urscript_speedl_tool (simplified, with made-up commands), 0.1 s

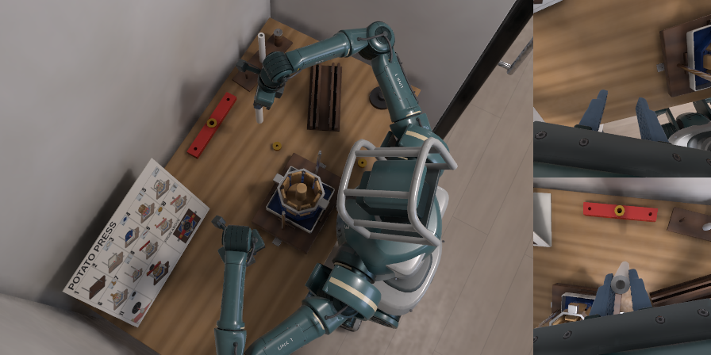R -59 1334 714, -26 96 6, 19 -1 98, 21. L -99 1397 277, 1 100 0, 87 -1 49, 43. Base. Camera 1607, -3 94 34, 100 3 0

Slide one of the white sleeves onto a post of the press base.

right: speedl(in_tool([-0.057, -0.244, -0.096, 0.19, 0.01, -0.65]), a=5)
right: rq_move(219)
left: speedl(in_tool([-0.058, -0.054, -0.006, 0.00, 0.00, 0.00]), a=5)
left: rq_move(156)
set_base([0.000, 0.000, 0.00])
